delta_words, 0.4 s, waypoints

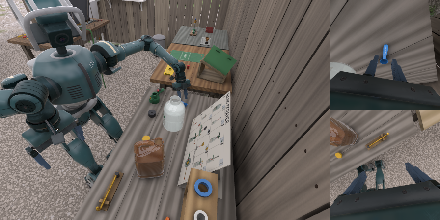R -297 450 296, 0 100 0, -51 0 -86, 110. L 145 702 886, 19 94 -27, 87 -4 48, 37. Base. Camera 746, 2 68 74, 100 -3 0

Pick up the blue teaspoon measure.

R right 0 tipaway 0 L left 5 up 5 away 11 tipnear 18 ccw 6 tipright 7
